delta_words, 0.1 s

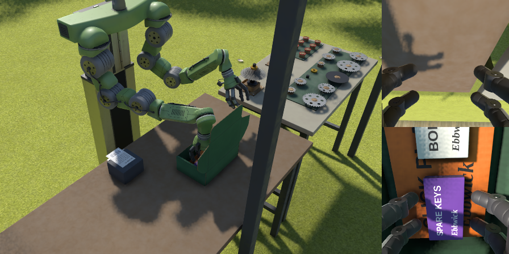R 69 1175 1202, 0 100 0, 77 0 -63, 60, tips 18 -38 146, 18 38 147, -18 39 146, -18 -38 147. L 265 1078 1536, 43 83 -35, 63 0 78, 65, tips 18 40 146, 18 -40 147, -18 -40 146, -18 41 147. Base. Camera 2002, 1 63 78, 100 -1 0

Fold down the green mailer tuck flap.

R open 3t500498500i500502500m500502500r500498500 L right 0 open 1t500500500i500500500m500500500r500500500 B500500500
